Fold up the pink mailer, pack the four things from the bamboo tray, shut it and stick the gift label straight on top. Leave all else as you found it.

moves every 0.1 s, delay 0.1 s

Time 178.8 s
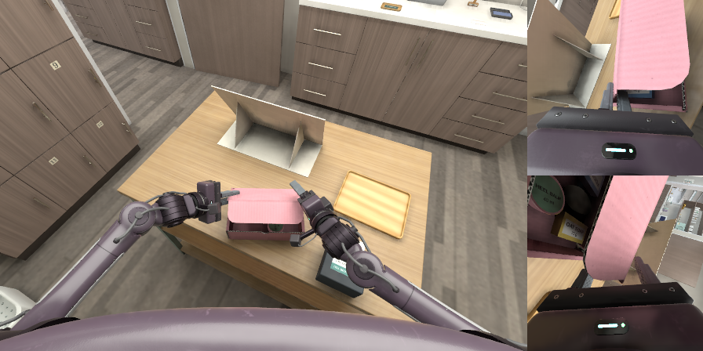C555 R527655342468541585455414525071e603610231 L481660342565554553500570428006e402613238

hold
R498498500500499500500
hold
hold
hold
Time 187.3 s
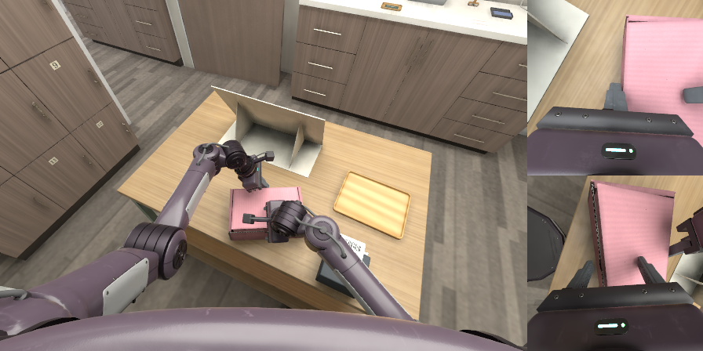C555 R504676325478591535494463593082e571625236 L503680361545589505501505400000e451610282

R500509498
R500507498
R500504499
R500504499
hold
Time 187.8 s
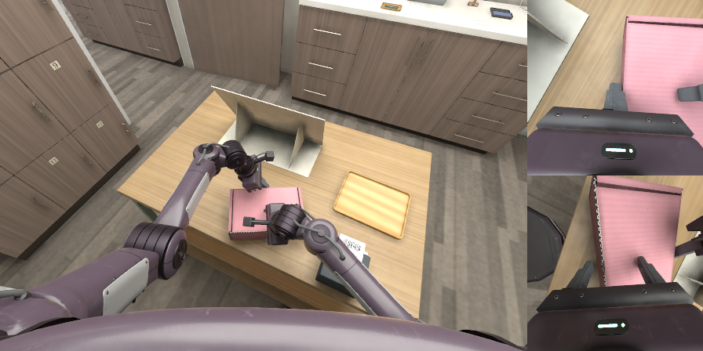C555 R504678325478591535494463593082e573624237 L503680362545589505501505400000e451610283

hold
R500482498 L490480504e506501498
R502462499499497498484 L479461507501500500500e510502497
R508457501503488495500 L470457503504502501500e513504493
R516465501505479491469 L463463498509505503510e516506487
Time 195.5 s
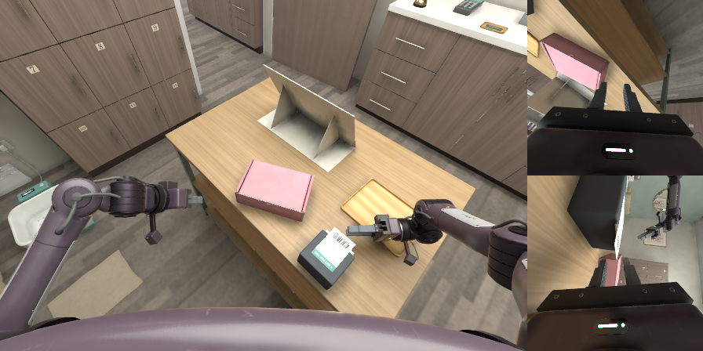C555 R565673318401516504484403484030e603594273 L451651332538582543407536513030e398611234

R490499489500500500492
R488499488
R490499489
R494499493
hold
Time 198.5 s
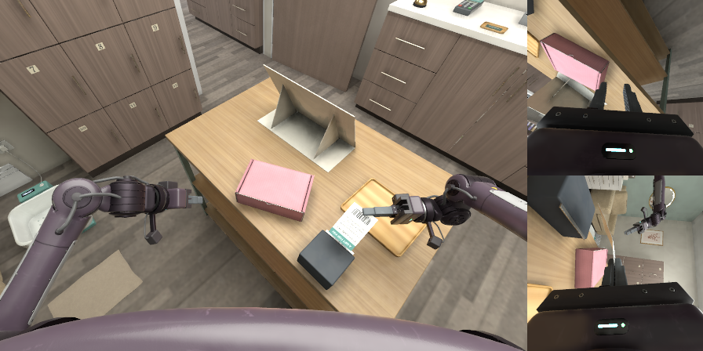C555 R569649322401516504483403485000e617581264 L451651332538582543407536513030e398611234

R500500499
hold
R499499498
hold
hold
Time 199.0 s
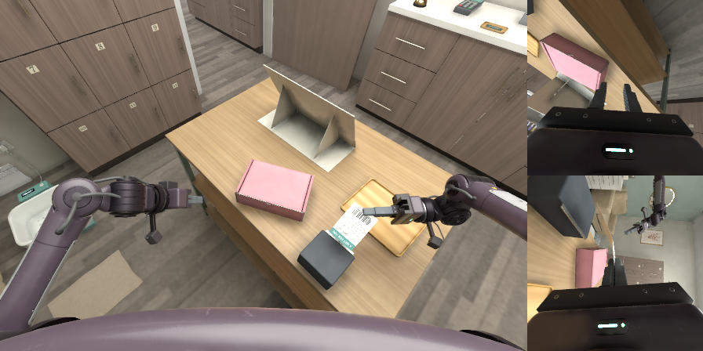C555 R569650322401516504483403485000e617581264 L451651332538582543407536513030e398611234

B500502498
B502508493
B504517486
B506526478
B508534471
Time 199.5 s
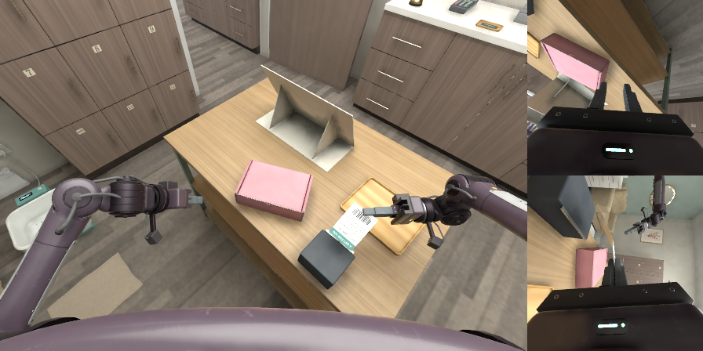C555 R569650322401516504484403484000e616581265 L450650332537582543407535513030e397611235

B511541465
B513547460
B514553455
B515557451
B516561448
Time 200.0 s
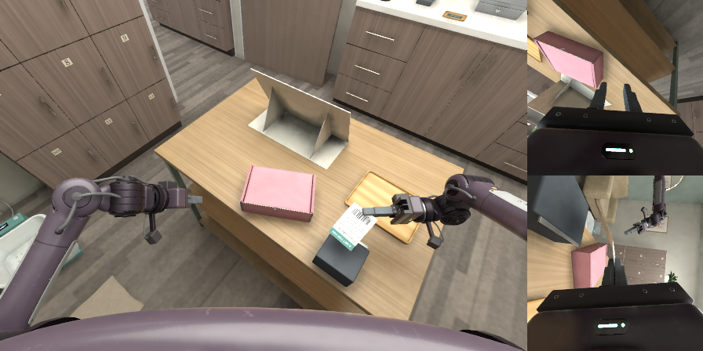C555 R569650322401516504484403485000e617582265 L451651333538582543407535513030e398611235

B517563446
B517564445
B517563445
B517562446
B517560448
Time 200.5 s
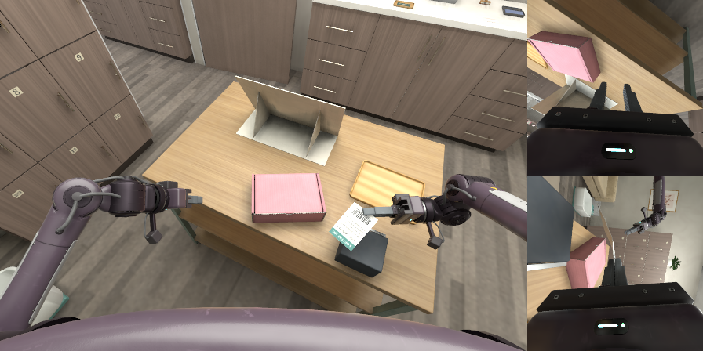C555 R570649322401516504483403485000e618581265 L451651333538582543408536513030e399611235

B515556452
B513551457
B512545462
B510538467
B507530473
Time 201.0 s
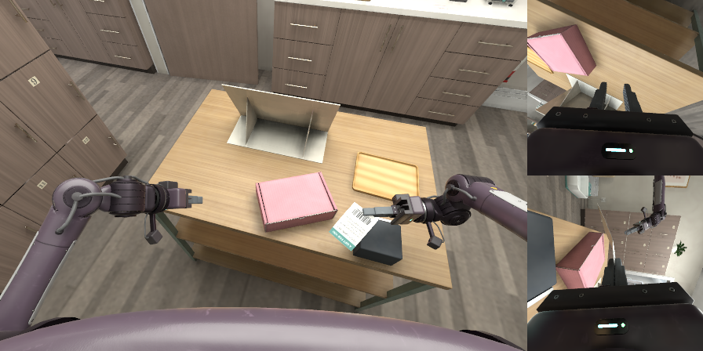C555 R570649322401516504483403485000e618581264 L452651332538582543408536513030e399611234

B505522480
B503514488
hold
hold
hold
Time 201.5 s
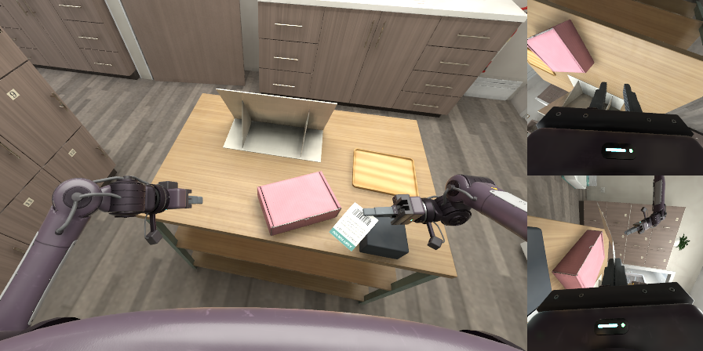C555 R570649321401516504483403485000e618581264 L452651332538582543408536513030e399611234

hold
hold
hold
hold
hold
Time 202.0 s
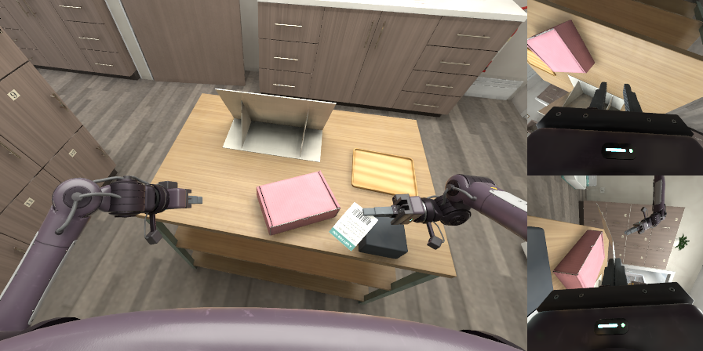C555 R569650322401516504483403485000e617581264 L451651332538582543407535513030e398611234

hold
hold
Re502498499
Re505495495
Re505494495
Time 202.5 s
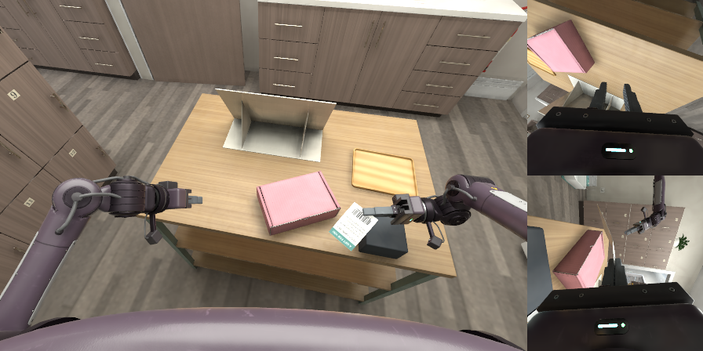C555 R569650322401516504483403485000e618581264 L451651332538582543407536513030e398611234

Re505494495
hold
R496499500500503500500e505500488
R491500503500509500500e509506471
R489500504500514500500e509510462
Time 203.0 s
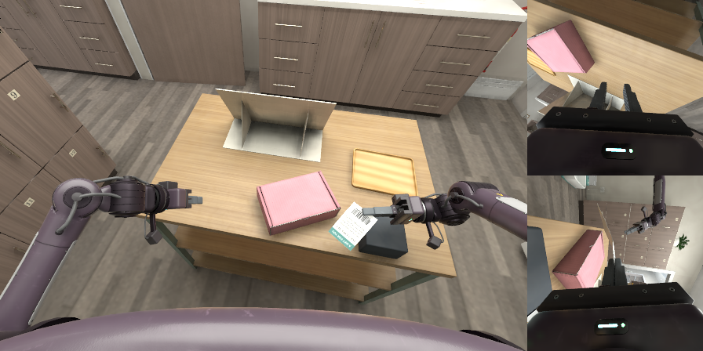C555 R569650322401516506483403485000e621579259 L451651332538582543407536513030e398611234

R490499504500515499500e506508463
R490499506501517499500e505505465
R487500508501521500500e503506463
R484499509500524500500e501506465
R483499510500527500500
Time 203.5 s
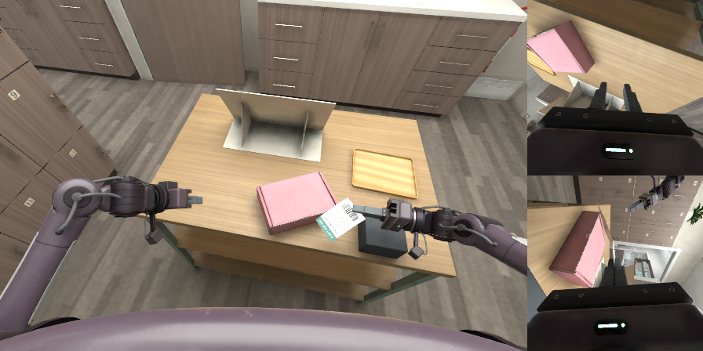C555 R562650325408517535479403490000e624582239 L451651332538582543407536513030e398611235

R482499510500529500500
R482499510500531500500
R483499510501531500500 L501500500
R483500508500531500500 L517500505501505502500
R484501507500531500500 L535501511502511504500
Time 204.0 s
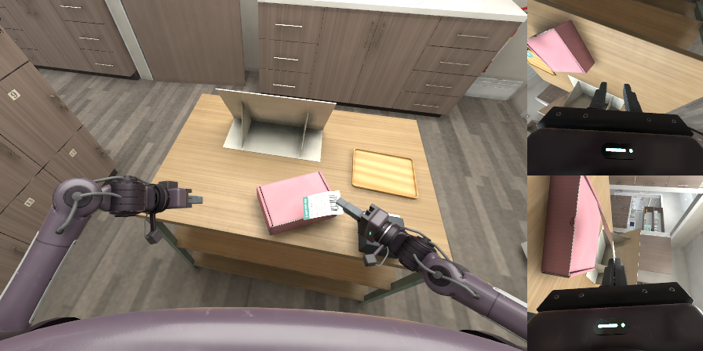C555 R553650332438516577477403502000e621589223 L451651333538582543407536513030e399611235

R485501507500531499500e460543481 L544501514503513505500
R484501507500530499500 L546500514503513506500
R484501505500530500500 L546500514503513506500
R484501504500530500500 L545500513503513505500
R483501503500530499500 L544500513503513505500
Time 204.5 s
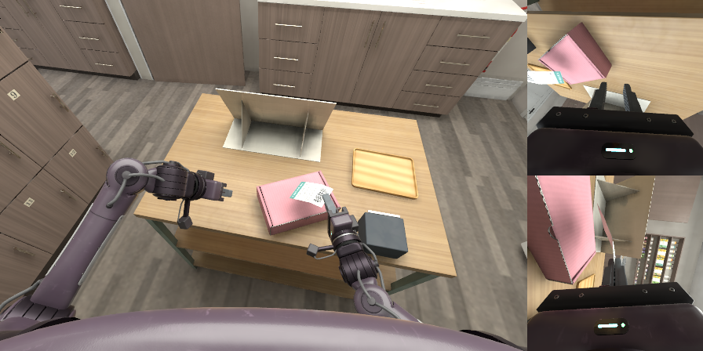C555 R545650336491517598482403515000e596612213 L474651340539584538410525536030e408615253

R482502503499530499500 L544500513503513505500
R482506504499529500500 L545501514503513505500
R483510505500527500500 L545501514503513505500
R488513504500517500500 L545500513503513505500
R494515504500506500500e477499518 L546500513503513505500
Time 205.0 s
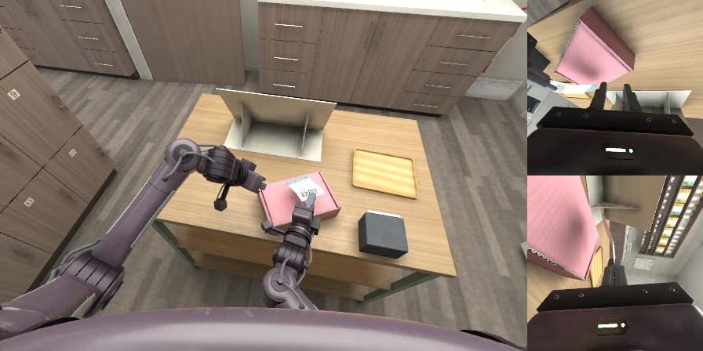C555 R537653338543517588492403523000e550625219 L500652348540586533420514559030e424614271

R500511502e494500511 L547500513503513506500
R501503500500500500500 L547499513503513506500
L545499513503512505500
L542500512503512505500
L526500507502508503500
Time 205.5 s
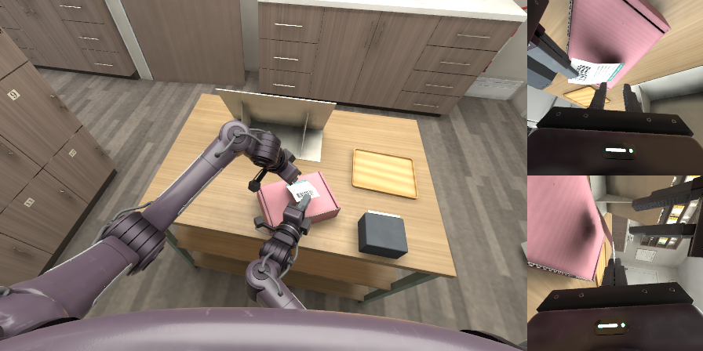C555 R535658339549517586493403523000e544625224 L525653356538588527437503577030e442607287

L509499502
hold
hold
hold
hold
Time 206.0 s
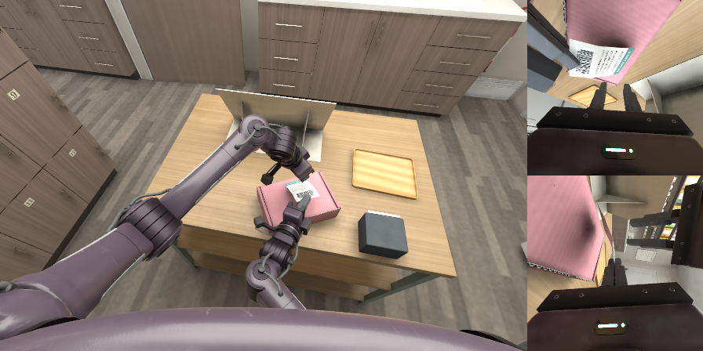C555 R535658339548517586493403523000e544625223 L532653358537589526442500582030e448603290

hold
R501500500 L501499498
hold
hold
hold
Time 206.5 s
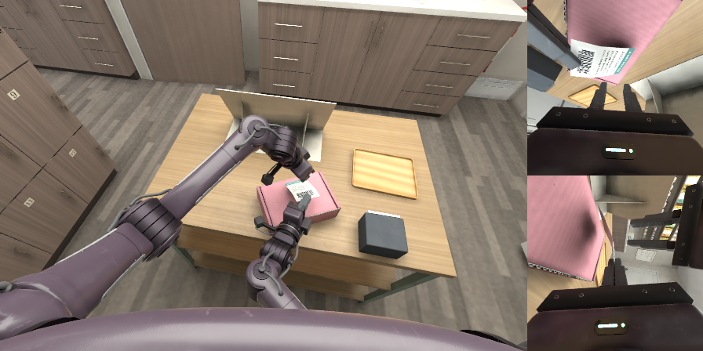C555 R535658340548517586493403523000e544625224 L532653358537589526442500582030e448603290

R500505499 L500509499
R501511499 L500519499500499500500
R501513499 L499523498
R500513499500499500500 L499522498
R500514498e503501508 L500527499
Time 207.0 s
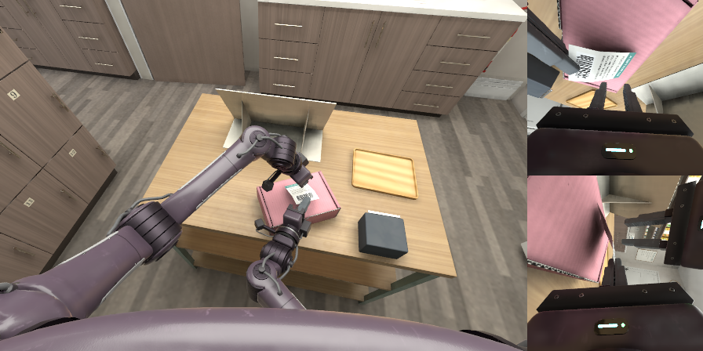C555 R535663340548517586493403523000e543625224 L532662358537589526442500581030e448604289

R501513498e503502509 L500530499
R501508499 L500522499
L500512499
L500508498
L499509498
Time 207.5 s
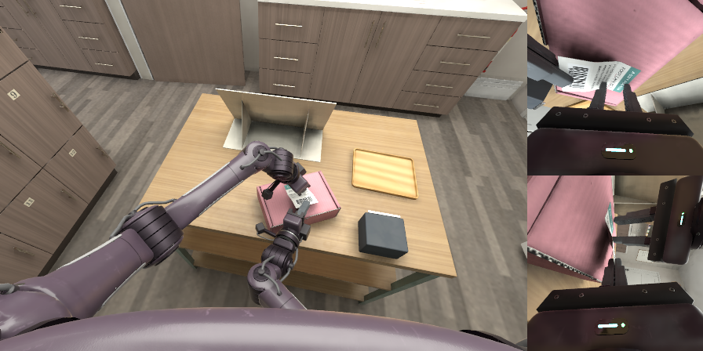C555 R535668339548518586493403524000e544625227 L532672358538589526442501581030e449605288

L499509498
hold
hold
R500500500500500500500
hold
hold
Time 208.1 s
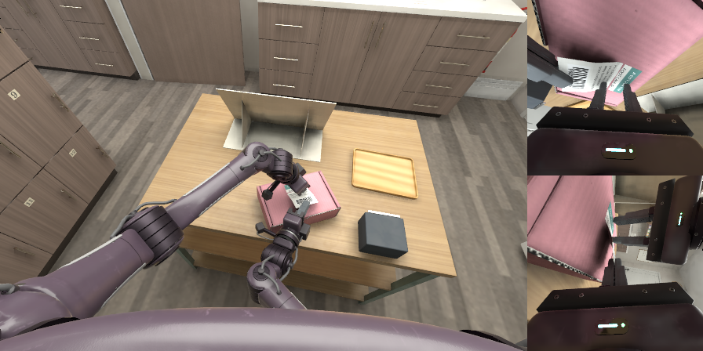C555 R535668340548518586493403525000e543625228 L532672359538589526442501581030e449606288

hold
R500500500500500500500
hold
hold
hold
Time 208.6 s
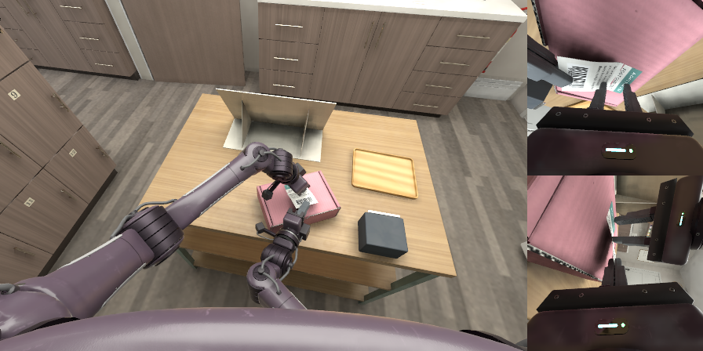C555 R536668340548519586493404525000e543625228 L532673359538589526442501581030e449606288

R500499500500500500518
hold
R500499500501500500500
hold
hold
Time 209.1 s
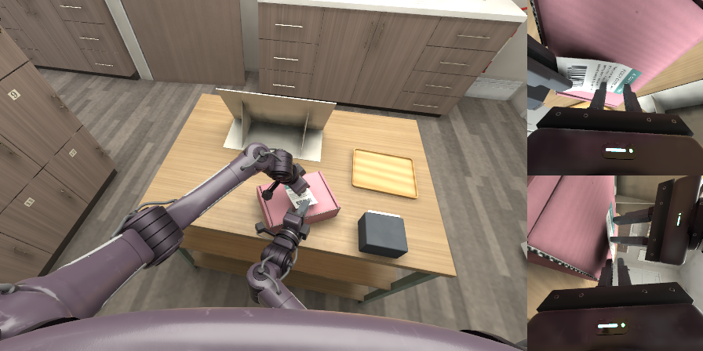C555 R535668340548519586493403525016e543625227 L532673359538589526442501581030e449606288

hold
hold
hold
R502496495501499500500
R503493490
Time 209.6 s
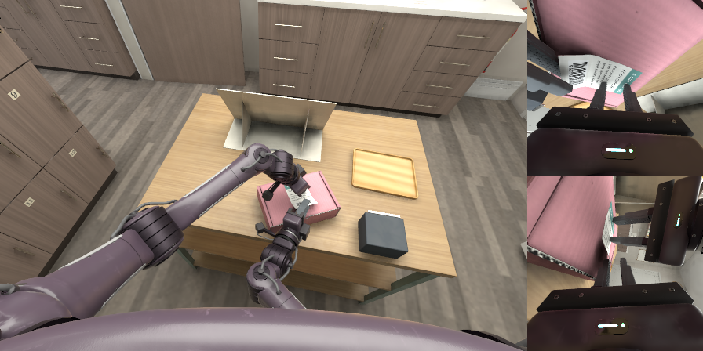C555 R535668340548518586493403525018e543625227 L532673358537589527442500581030e449606288

R504495486501500500500
R506498483
R508497480499498500500
R511495477497496500500 L499503498
R517489472492492499500 L499497497
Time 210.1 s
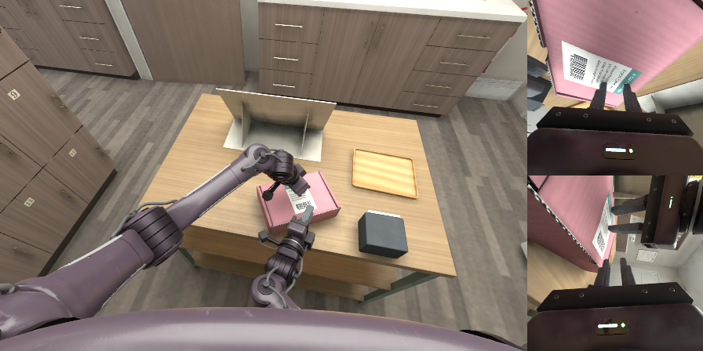C555 R538666332547518587493403524018e549625219 L532673358537589527442500581030e449606288

R521482468488486498500e563486464 L500489495
R524478466486483498500e573477466 L504486487
R524477466484483498500e573467472 L507492479
R524476466484483498500e573458480 L505504482
R521477469486484498500 L502512490
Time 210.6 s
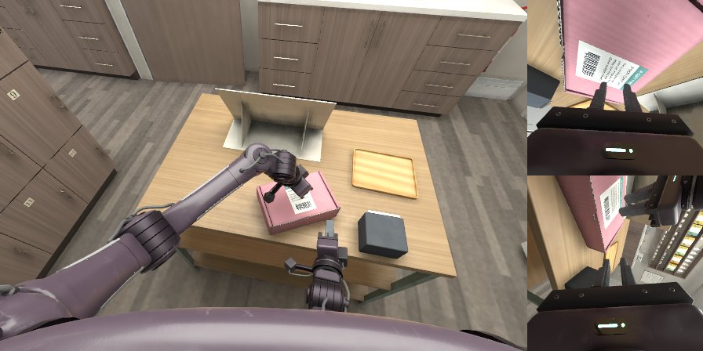C555 R549657314525538589481412543018e581614200 L533670353537589526442500581030e446608286

R511485482492490499500 L500514496
R502495495 L499508499
R499499500500500500500 L498505499
L497503498
L497496498
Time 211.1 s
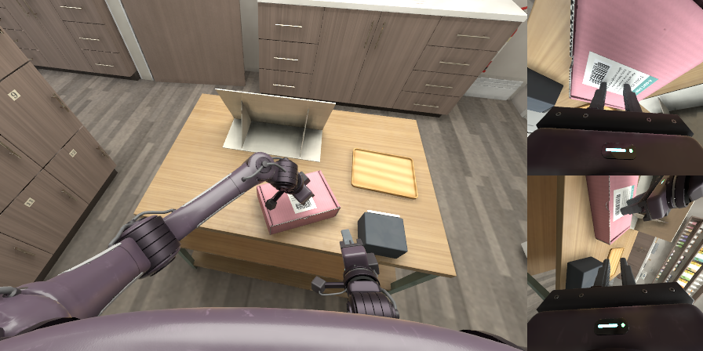C555 R555651306512550586473419551018e601600198 L534673351537589527442500581030e446609285

L498489497
L503486488
L506492477
L505504480
L502512489
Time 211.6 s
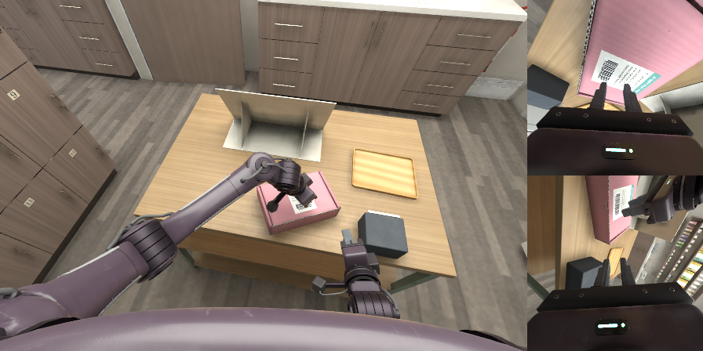C555 R555651306512550586473419551018e601600197 L536670345537589526442500581030e445610282

L500512496
L499508499
L499504499
L499503499
L499495499
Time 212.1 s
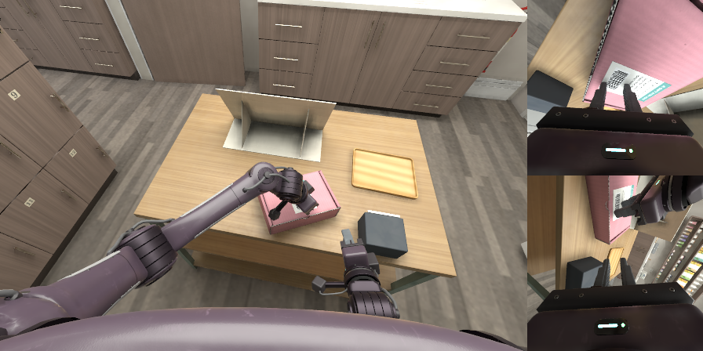C555 R555651306512550586473418551018e601600198 L537674344537589527441500581030e445612281

L498484499
L496467500
L489457501
L474466505501499498500
L458481509502499497500
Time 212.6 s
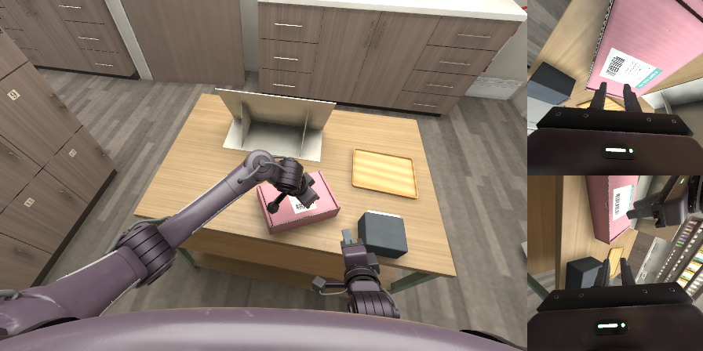C555 R555651306512550586473418551018e601600197 L534661343537589527442500581030e444611281

L450491512502500497500e463500495
L449494512502500497500
L449495512502500497500
L450495512503500497500
L451495511503499497500
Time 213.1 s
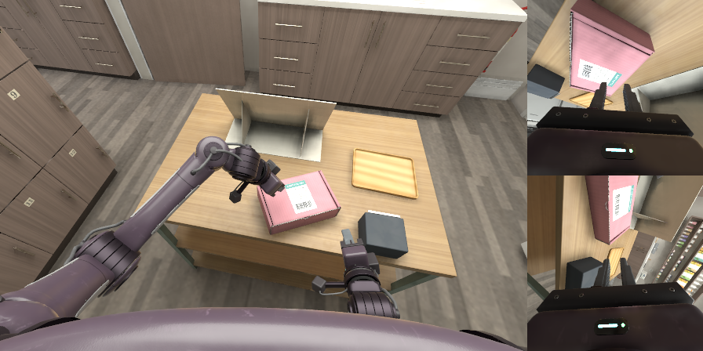C555 R555651306512550586473419551018e601600197 L509655350542586530441500581030e426612277

L450495511502499497500
L450496512502500497500
L453496512502500497500
L471497506
L491498501501500499500
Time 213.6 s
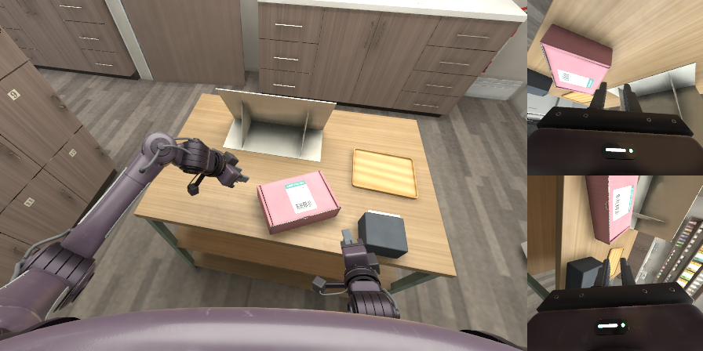C555 R555650306512550586473419551018e601600197 L482653357547581535440500580030e410608271

L501499499
hold
hold
hold
R499500499
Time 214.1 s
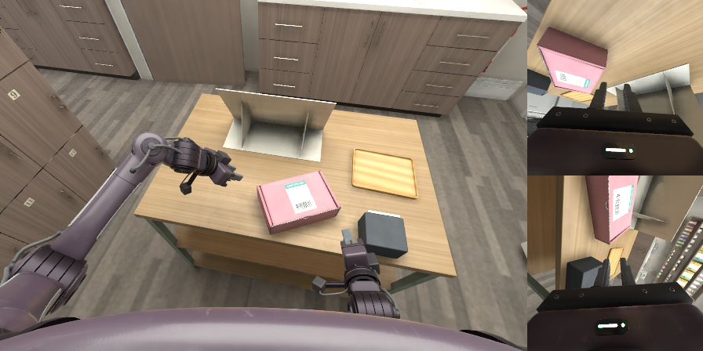C555 R555651306512550586473419551018e601600197 L480653358547581535440500580030e408608270

hold
R499499499
hold
hold
hold
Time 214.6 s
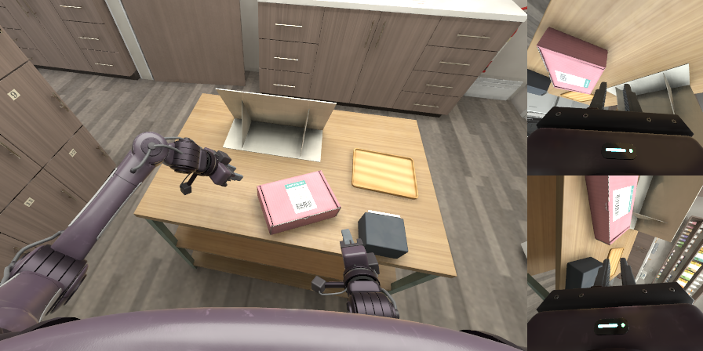C555 R555650306512550586473419551018e601600197 L480653358547581535440500580030e408608270

hold
hold
hold
hold
hold
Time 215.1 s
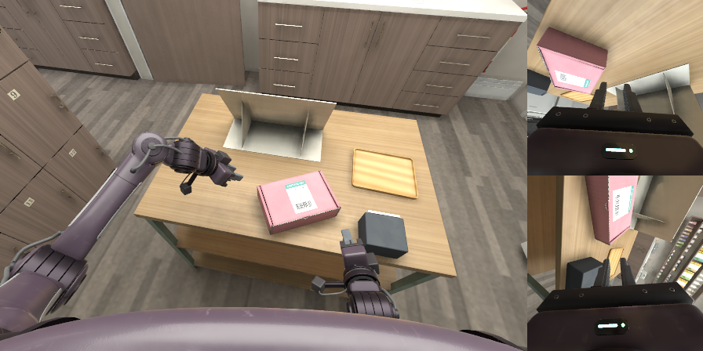C555 R555650306512550586473419551018e601600197 L480653358547581535440500580030e408608270

done
